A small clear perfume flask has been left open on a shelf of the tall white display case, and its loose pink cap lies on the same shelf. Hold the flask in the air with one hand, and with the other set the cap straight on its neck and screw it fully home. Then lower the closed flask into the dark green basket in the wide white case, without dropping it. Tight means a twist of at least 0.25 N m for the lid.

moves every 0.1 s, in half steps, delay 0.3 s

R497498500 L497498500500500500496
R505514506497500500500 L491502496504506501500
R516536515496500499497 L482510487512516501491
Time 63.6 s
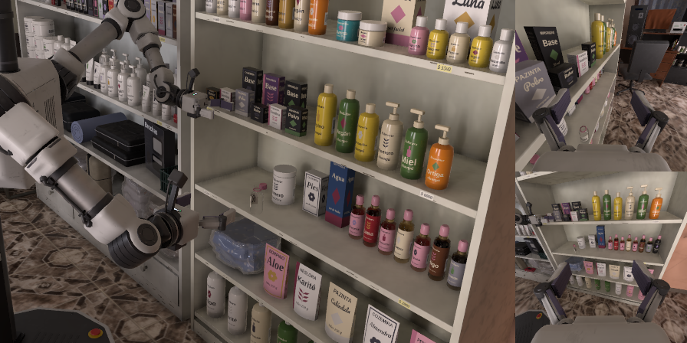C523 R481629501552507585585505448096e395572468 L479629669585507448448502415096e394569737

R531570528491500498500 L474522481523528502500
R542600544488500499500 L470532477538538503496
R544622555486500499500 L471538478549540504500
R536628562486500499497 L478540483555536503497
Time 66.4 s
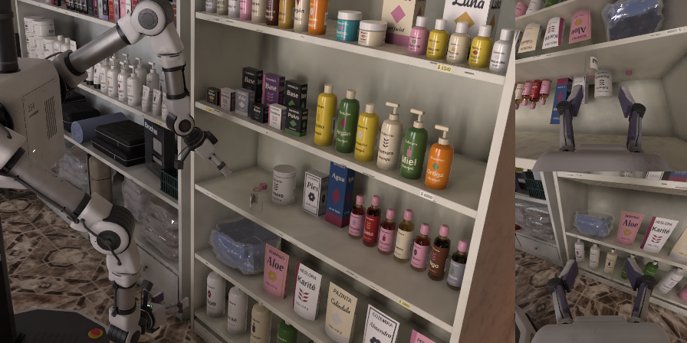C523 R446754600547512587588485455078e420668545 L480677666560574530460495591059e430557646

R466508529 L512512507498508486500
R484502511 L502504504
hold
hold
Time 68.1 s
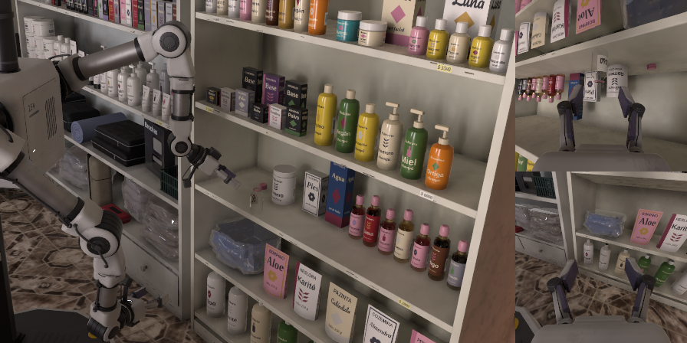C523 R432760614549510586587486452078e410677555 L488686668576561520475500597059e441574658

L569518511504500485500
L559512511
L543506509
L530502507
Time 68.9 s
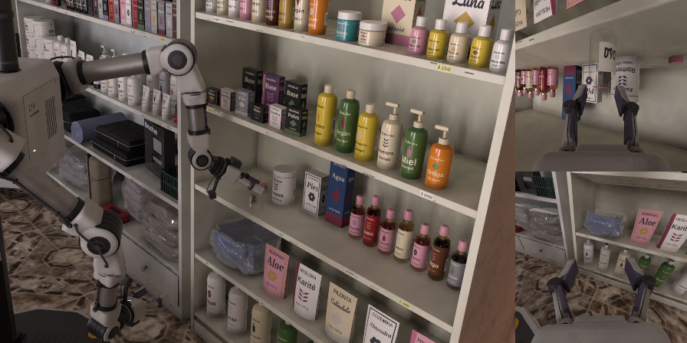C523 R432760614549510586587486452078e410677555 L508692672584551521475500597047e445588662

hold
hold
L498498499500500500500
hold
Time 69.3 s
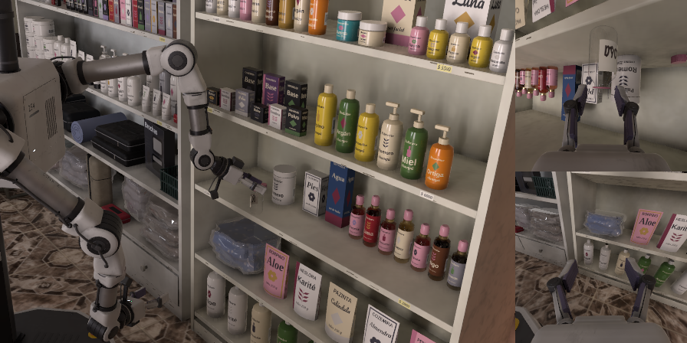C523 R432760614549510586587486452078e410677555 L509692672584550522475500597043e445588662

L494488498
L488474496
L472462491
L448460486
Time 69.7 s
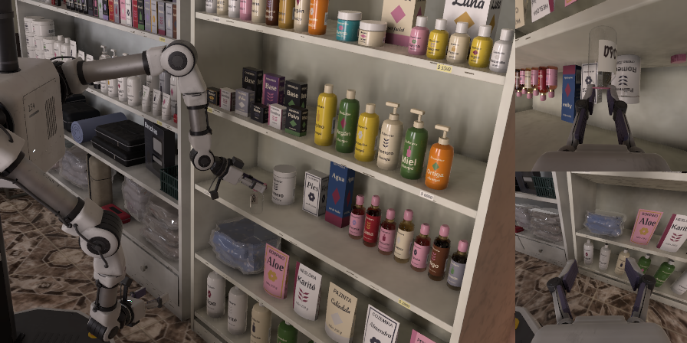C523 R432760614549510586587486452078e410677555 L509692672584550522475500597020e445588662

L433468483
L432478484
L451488489
L475494494
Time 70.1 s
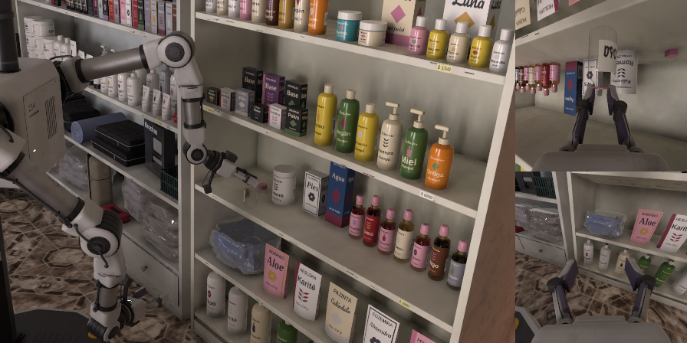C523 R432760614549510586587486452078e410677555 L502686671584550521475500597020e443582661

hold
hold
hold
hold
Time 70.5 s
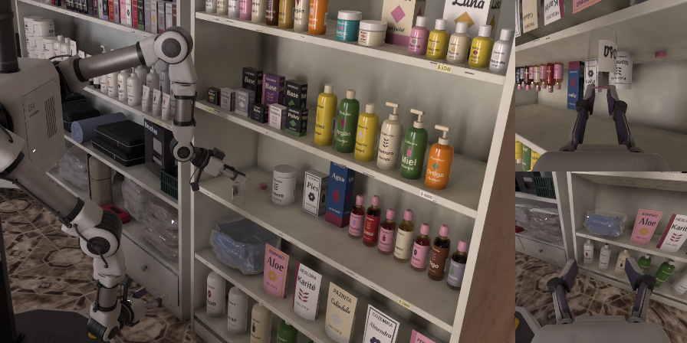C523 R432760614549510586587486452078e410677555 L494684669584550522475500597020e442578657

L497498498
hold
L497498498
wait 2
L494500495499500502500
L478508476498504506500
L458522456496510512500
L440544443497518510500
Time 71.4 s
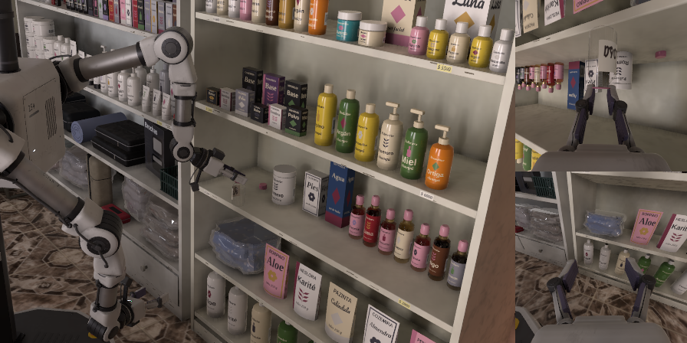C523 R432760614549510586587486452078e410677555 L494684668584550522475500597020e442578657

L430564440498526503500
L426580445497532498500
L427586451498536493500
L427590453497536490500
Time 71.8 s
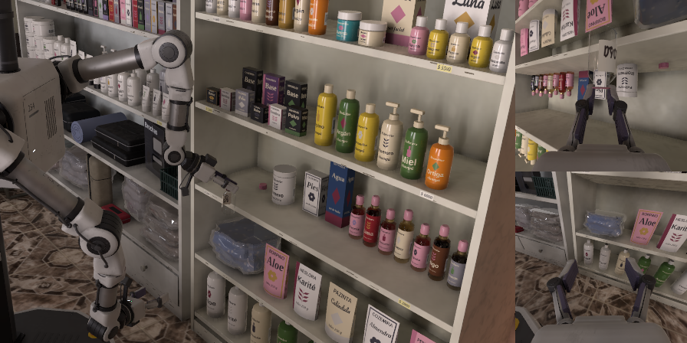C523 R432760614549510586587486452078e410677555 L486690660582555514483500598020e442580651

L429590455497536490500
L427590453497536490500
L427590453497538490500
L426590455496538489500
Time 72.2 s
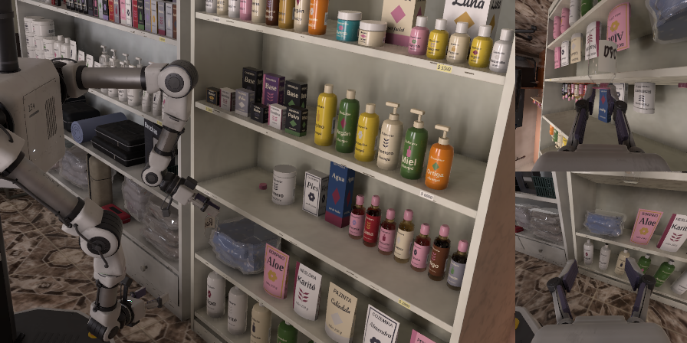C523 R432760614549510586587486452078e410677555 L472707650585552494505502600020e446600648

L428588456496536489500
L426588455497536490500
R500498503500500500497 L426588455500536490500
R508500513 L433580460499534492500
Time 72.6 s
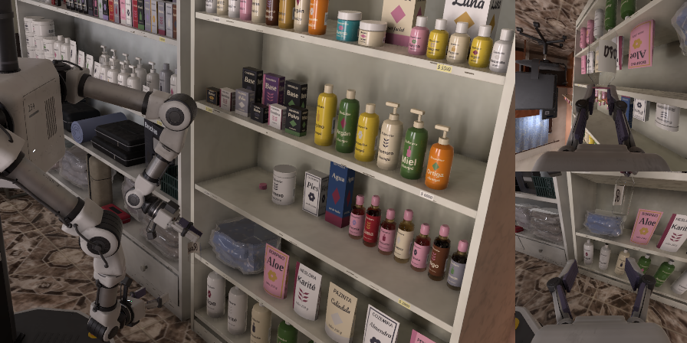C523 R432760614549510586587486452078e410677555 L459725640585546473529502596020e446626651

R515502526501500498494 L441570466499530492500
R525504541 L455554474499524494500
R530504550 L466540482499516494500
R529504552 L480520490
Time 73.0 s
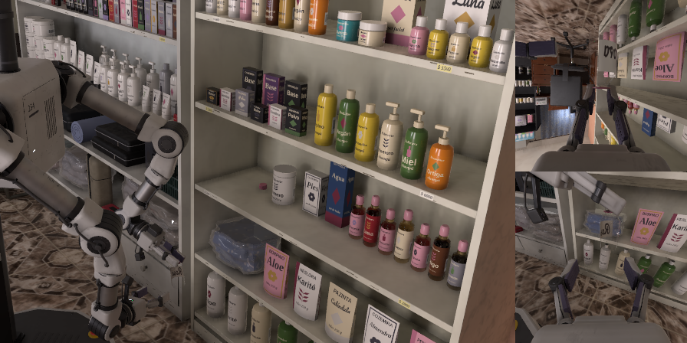C523 R433760615549510586587486452072e410677556 L446741631579540454550501586020e439648654

R520502537 L491508496500504500500
R510500517 L498498499
R502498504500500500497
hold
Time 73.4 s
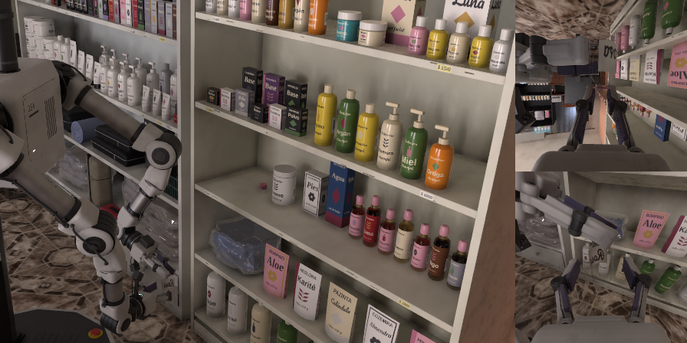C523 R438761625549509587587486452072e406679561 L440748628576537446558500581020e434658655

hold
hold
hold
hold
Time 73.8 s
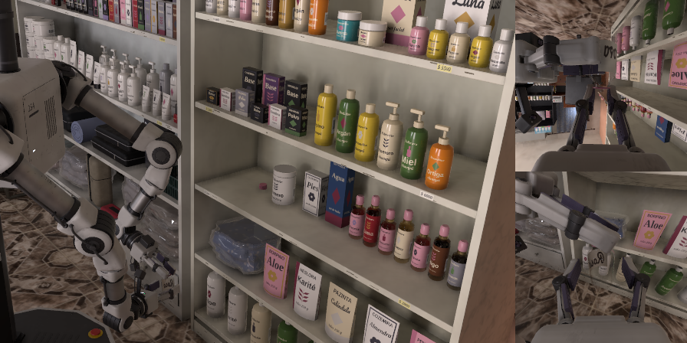C523 R439761626549510587587486452069e404680562 L440748628575538446559500581020e434658655

R505502496496500499500 L499500492497500498500
R509504494491500498500 L500500483492500497500
R513504492488500499500 L498502479490500497500
R510502493491500498500 L499500482491500496500
R505500496494500498500 L498500489
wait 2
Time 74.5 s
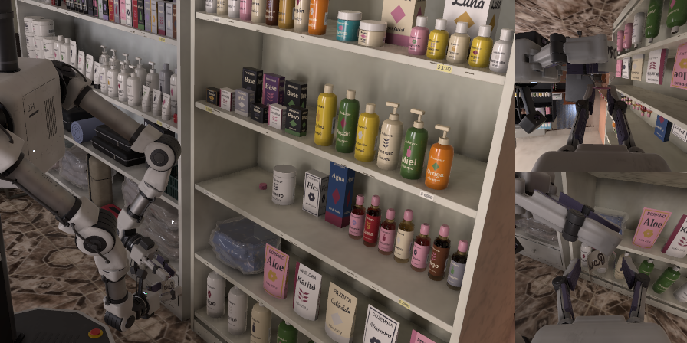C523 R441762625549513586587483453069e406678562 L440749626576534444559503581020e433660654

R500498500500500500460
hold
hold
R498498499
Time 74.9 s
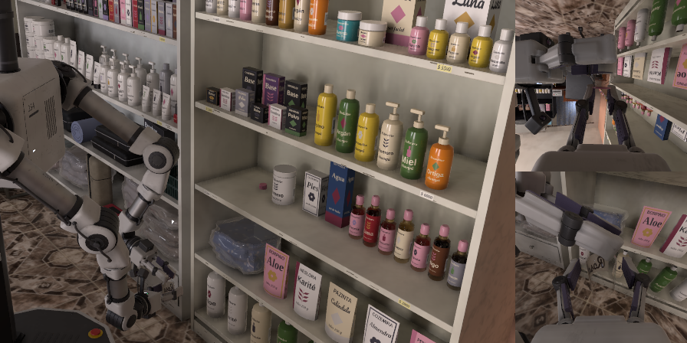C523 R442762625549515586587481454069e407678562 L440749624576532443559503581020e432661653

hold
hold
hold
hold
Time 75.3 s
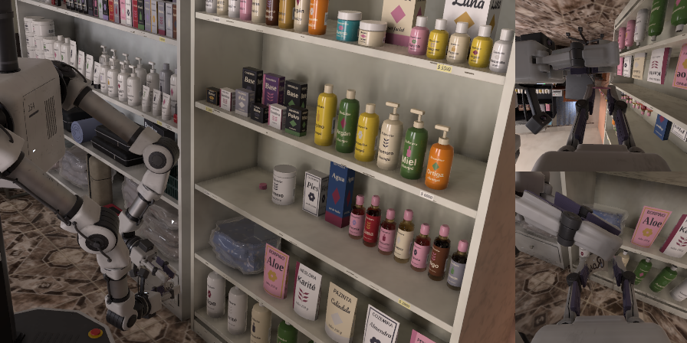C523 R442762625549515586587481454040e407678562 L440749624576532443559503581020e432661653

hold
hold
L500498500
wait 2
R498494499 L500494500
R498482499e497486500 L500482500e500484500
R498464499e496470499 L500466500e499466502
R497448498e500452500 L500450500e500452500
R496440499e509442502 L498440499e504444501
R498440499e510442503 L500440500e506444499
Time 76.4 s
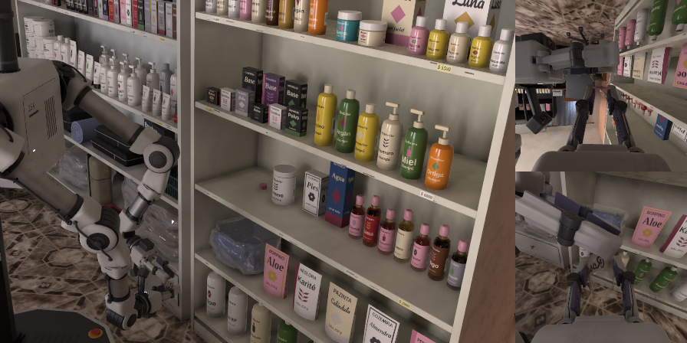C523 R442761625549515586587481454040e407676562 L441748624576532443559503581020e433660653

R498448499e502452501 L500448500e503452500
R498454499e497458500 L500454500e500456500
R497456498e494462498 L500458500e499458502
R497466498e482472497 L500466500e493464502
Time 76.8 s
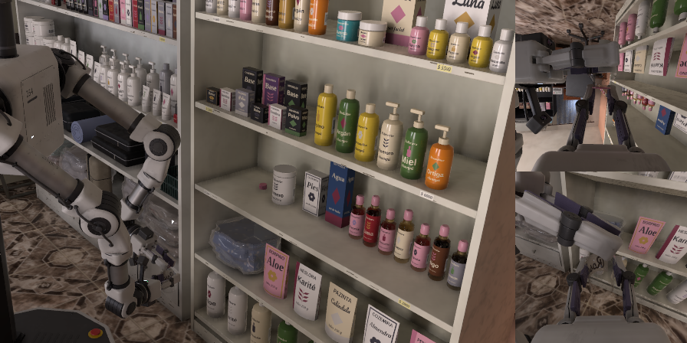C523 R442750625549515586587481454040e409665562 L440737624576532443559504581020e433649653

hold
hold
hold
hold
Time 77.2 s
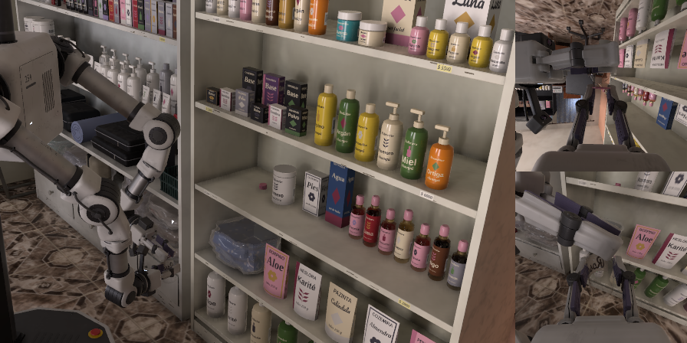C523 R442742625549516586587481454040e408657562 L441729624576532443559504581020e433641653

hold
L500498500500500500526
hold
hold
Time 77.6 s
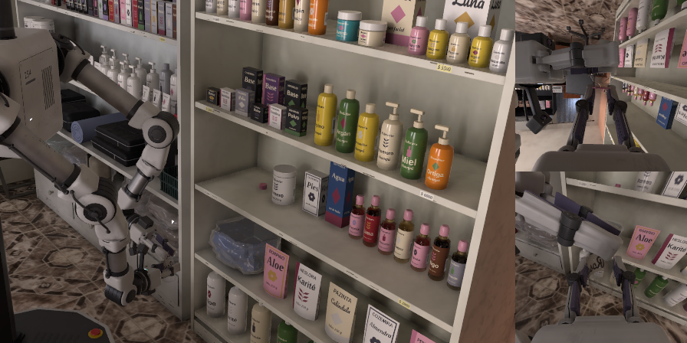C523 R442742625549516586587481454040e407657562 L441729624576532443559504581020e432641653

R500496500
L498498499500500500504
L493488502
L487474508
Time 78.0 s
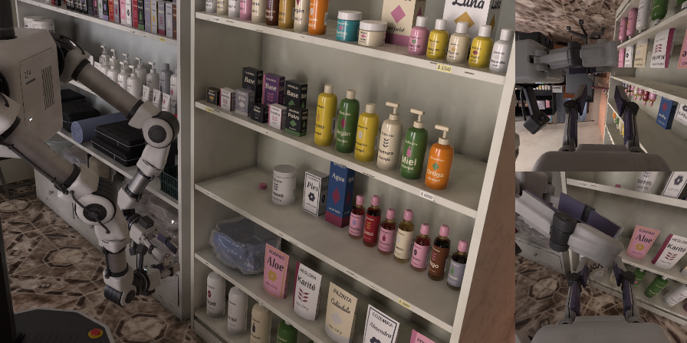C523 R442742625549515586587481454040e407657561 L441729625576532443559504581046e432641653

L481462516500494503500
L478458519503488510500
L480458523498478523500
L488462526487470540503
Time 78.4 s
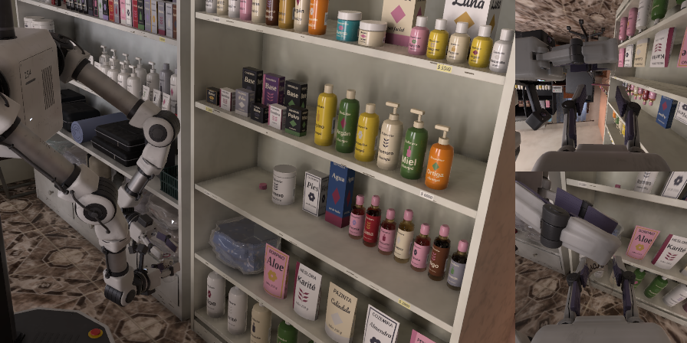C523 R442742625549515586587481454040e407657562 L440727625576532443559504581050e433639654

L495464534478460553500
L500462540471450558500
L508460546468442553500
L514460548467436548500
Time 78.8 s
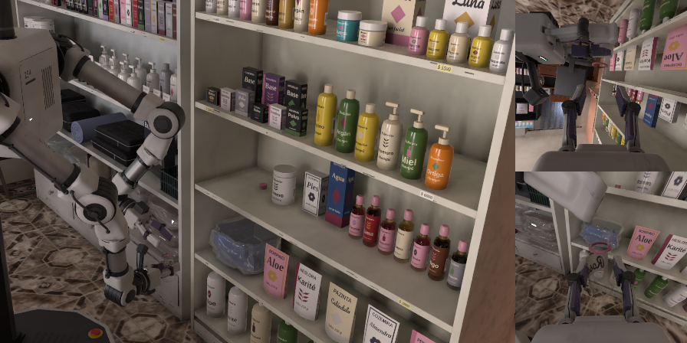C523 R442742625549515586587481454040e407657562 L436719630577542452547514587053e438631652

L522460551465432541500
L528462553465428534500
L535462556464424525500
L538466556463422520500
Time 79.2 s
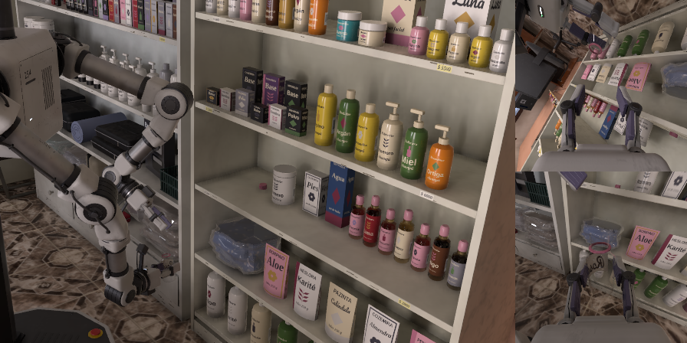C523 R442742625549515586587481454040e407657562 L437712639573561468503543590053e443615651

L543468557460420513500
L545470556461422506500
L548472556462422501500
L551474555460422497503
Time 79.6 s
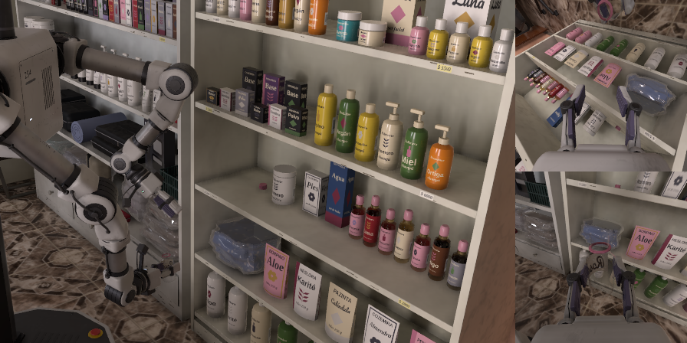C523 R442742625549515586587481454040e407657562 L444705649571569487454560565053e446601652

L554478558459422492500
L557480557460422487500
L557482557459424485500
L560482557457424481500
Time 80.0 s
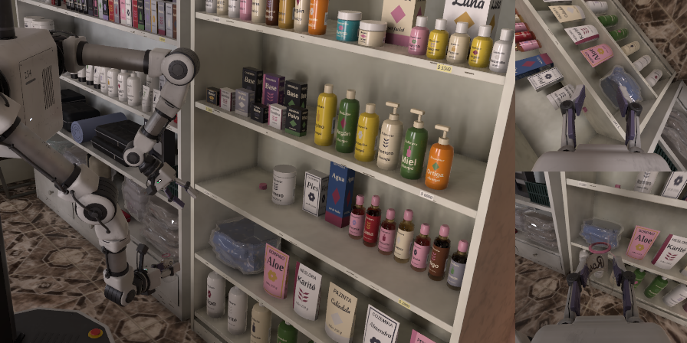C523 R442742625549515586587481454040e407657562 L453700661572569506431570516056e447591654

L562486561457426478500
L563490562458426473500
L563494562457428471500
L568494563457430468500
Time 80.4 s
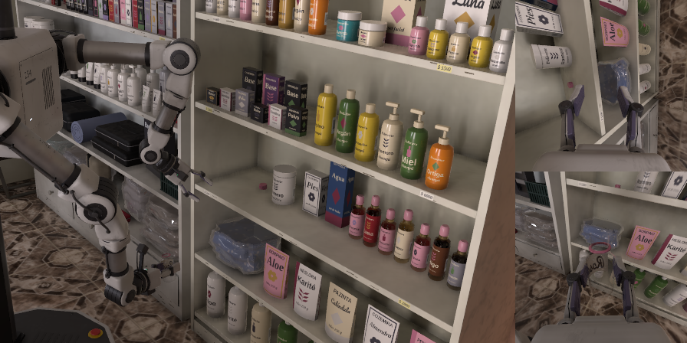C523 R442742625549515586587481454040e407657562 L464697672571566523444574462056e448586659

R498498499 L569498564458432466500
L573502567459432462500
L573506569458432459500
L575510573458434456500
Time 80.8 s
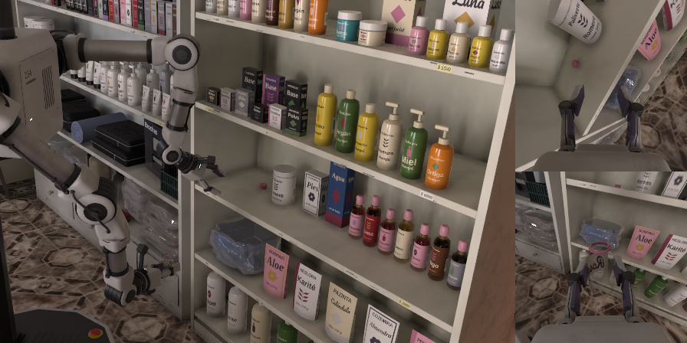C523 R442742625549515586587481454040e407657562 L477696685569562538486563424056e448584665

L573514569462442457500
L565516563469452462500
L550512547477464470500
L532506531486476479500
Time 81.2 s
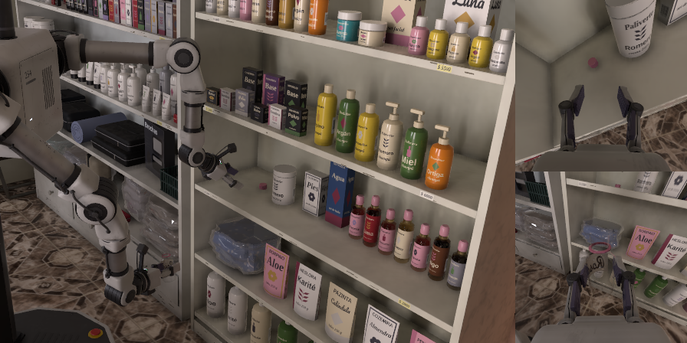C523 R442742625549515586587481454040e407657562 L492697699564556552538536415056e447588671

L515502514492488487500
L504500505
L500498500
hold
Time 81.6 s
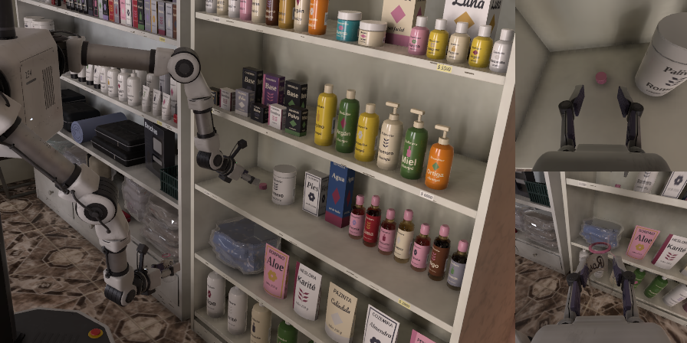C523 R442742625549515586587481454040e407657562 L502700709561552560564512424056e447596674

hold
hold
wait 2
L497496498
hold
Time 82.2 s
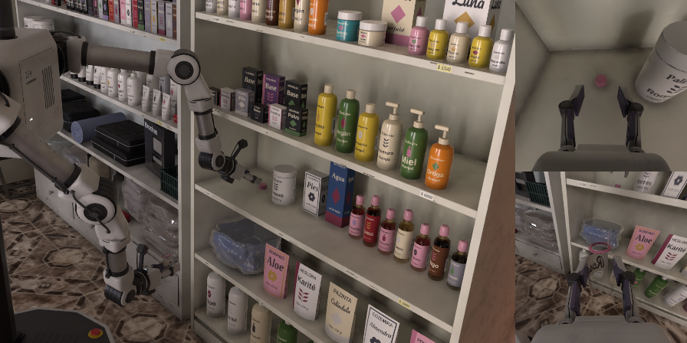C523 R442742625549515586587481454040e407657562 L503701710561551560566509425056e447597674

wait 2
L510506510497496498500
L520514523494490495500
L534524535492486491500
L540530540492486491494
L534530535493490492500
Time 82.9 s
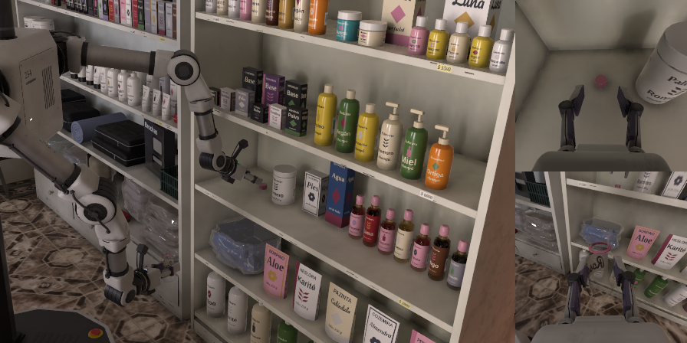C523 R442742625549515586587481454040e407657562 L504702711561552561567508426056e447598675

L522524524495494496497
L512516514
L507510508
hold
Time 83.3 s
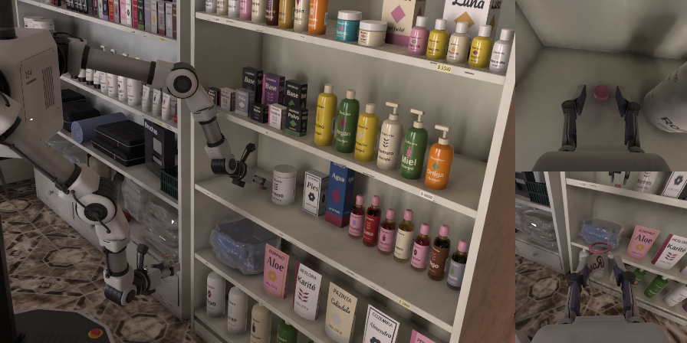C523 R442742625549515586587481454040e407657562 L511708719558552563573501432048e445608677

L500500500
hold
L498498499501500498468
hold
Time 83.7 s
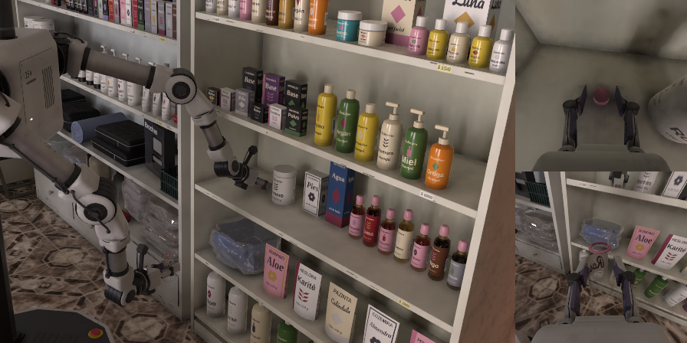C523 R442742625549515586587481454040e407657562 L513710720558552563574500432048e444613677

hold
hold
L497494498
L494484495
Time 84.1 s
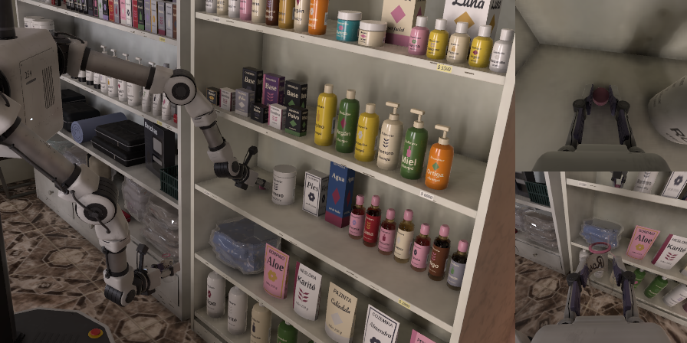C523 R442742625549515586587481454040e407657562 L513710720558552563574500432026e444613677

L490472493
L482460481502502501500
L470456470502502504500
L465456464504502505500
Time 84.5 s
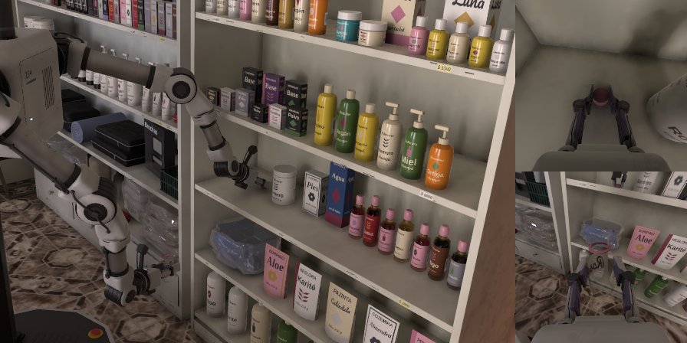C523 R442742625549515586587481454040e407657562 L513709720558552563574500432026e444612677

L467464468504502505500
L478478479
L490490493502500501500
hold
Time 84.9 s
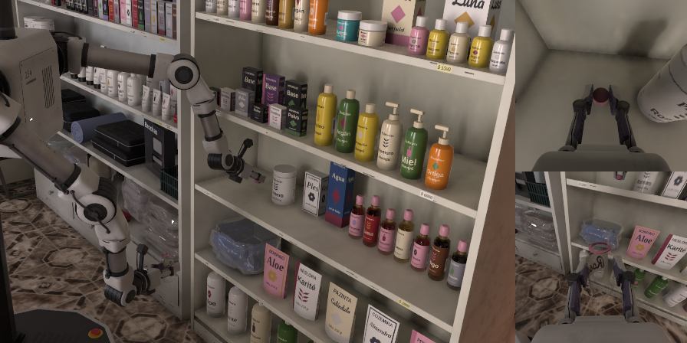C523 R442742625549515586587481454040e407657562 L507701714558552563572503431026e446601676

hold
hold
L480494480505508506500
L463492460508518513500
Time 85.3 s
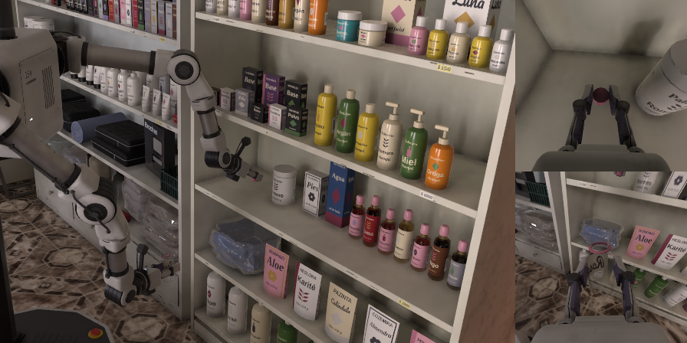C523 R442742625549515586587481454040e407657562 L506700713558552563572504431026e447597675

L446488442511526518500
L439488435511530518500
L434490431511534518500
L434492431511536518500
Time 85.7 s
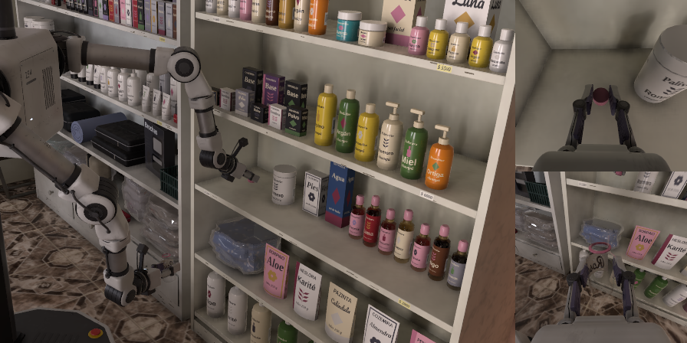C523 R442742625549515586587481454040e407657562 L502699708560553560566510426026e447595673

L434494431510538517500
L433496430508540516500
L433498430506540515500
L433500430505540514500
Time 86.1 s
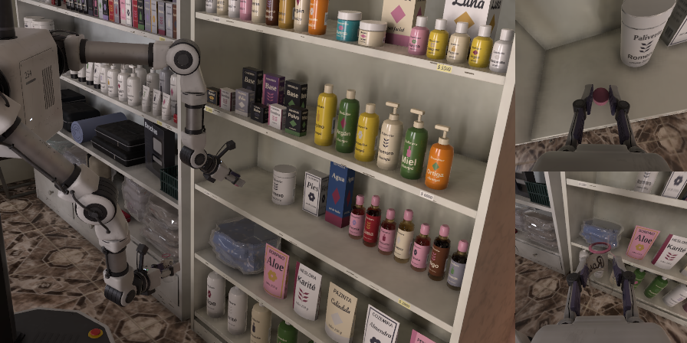C523 R442742625549515586587481454040e407657562 L489697694565557550546523414026e448588668

L434502428503540512500
L434504428502542511500
L432506427498542509500
L431510426494542508500
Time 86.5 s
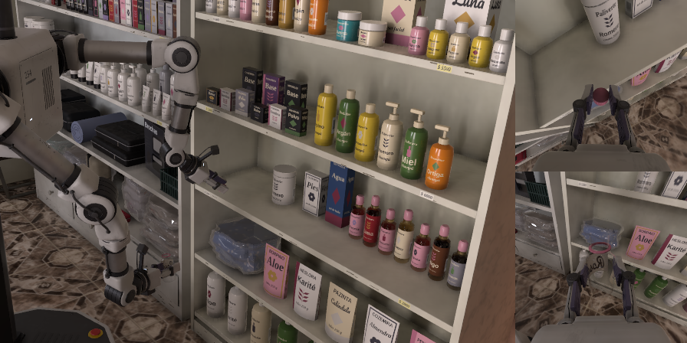C523 R442742625549515586587481454040e407657562 L477697681571562534519530407026e448586663

L432512424491542506500
L430516423489542504500
L432520424485540504500
L433524423482540501500
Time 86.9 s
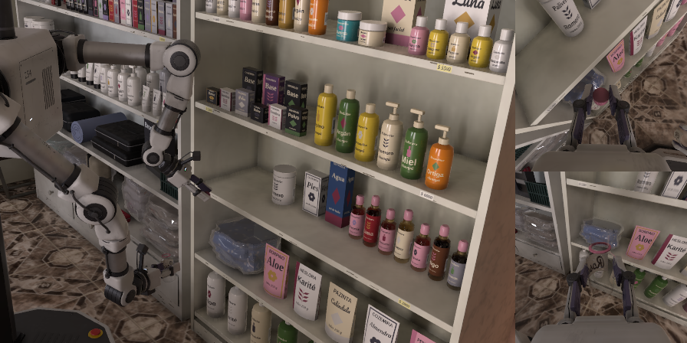C523 R442742625549515586587481454040e407657562 L464699666573567514491529405026e448587658

L435526424477538498500
L439530427474536495500
L444534431470532493500
L451536436468530489500
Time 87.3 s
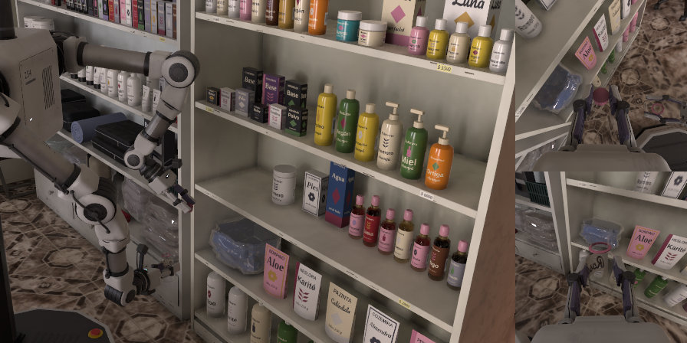C523 R442742625549515586587481454040e407657562 L452703651573568488466520408026e447595655

L457538441469528484500
L465538446469526482500
L473538452470522480500
L480534463474518481500
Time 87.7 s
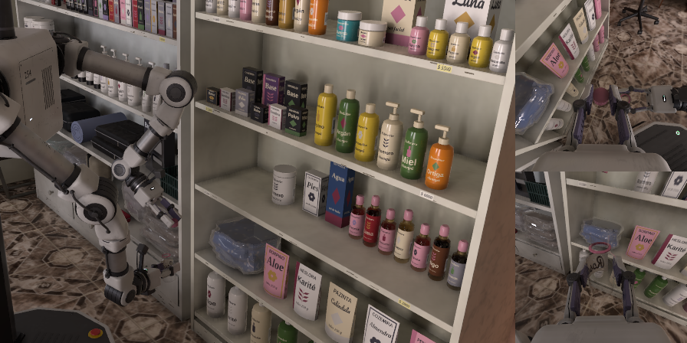C523 R442742625549515586587481454040e407657562 L442709638571559461449506414026e445610656

L486526472480514483500
L490520480486512485500
L494520488
L499522494
